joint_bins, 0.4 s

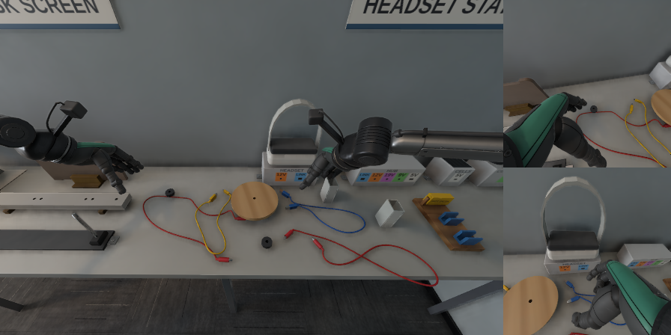R joints 118 58 -120 120 62 -57 110, 508 -155 159, 5 43 -90, 87 -46 -17, 46, tips 15 5 124, 16 87 125, 6 44 75, -10 41 66, -21 39 60. L joints 88 85 -84 108 93 -55 44, 490 319 177, -12 -49 -87, -96 -18 23, 96, tips 15 12 123, 21 -106 124, 4 -106 125, -13 -107 122, -28 -104 102. Torso joints 261. Base. Head 0 35. Camera 135 0 522, 75 0 -66, 0 -100 0

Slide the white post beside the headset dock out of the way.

129 135 114 105 135 157 57 111 128 129 128 127 126 128 128 128 128 128 128 128 128 128 128 128 128 128 128 128 128 128 255 128 128 128 128 128 128 128 128 128 128 128 128 128 128 128 128 128 128 128 128 128
